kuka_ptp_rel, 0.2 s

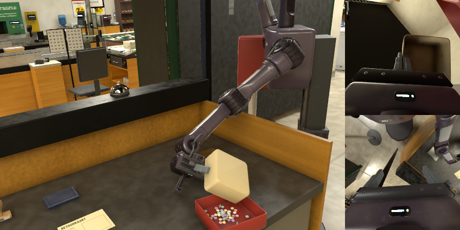R joints 165 8 -122 78 59 110 -66, 306 37 585, 0 0 -100, 0 100 0, 110. L joints 53 16 84 35 27 77 1, 371 755 167, -51 77 38, -80 -26 -55, 2. Torso joints 813. Camera 315 1538 632, 18 -92 -34, -98 -17 -5

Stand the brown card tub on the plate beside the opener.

R: PTP_REL {A1 0.01, A2 0.05, A3 -0.03, A4 0.04, A5 0.04, A6 0.00, A7 0.01}
L: PTP_REL {A1 -0.03, A2 -1.75, A3 -0.63, A4 3.07, A5 0.84, A6 -2.47, A7 0.59}
L: GRIP(0.0)
